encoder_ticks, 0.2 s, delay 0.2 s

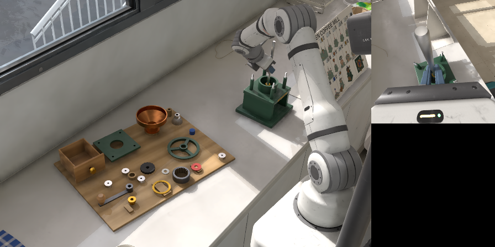R joints 28 44 89 -58 50 -66, 560 -434 202, -14 -66 -74, -98 21 -1, 9. Torso joints 536. Base. Camera -281 953 1233, 52 -57 -64, -73 -69 2
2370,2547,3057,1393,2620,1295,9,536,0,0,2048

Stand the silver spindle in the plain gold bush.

2369,2558,3060,1386,2611,1309,0,536,0,0,2048
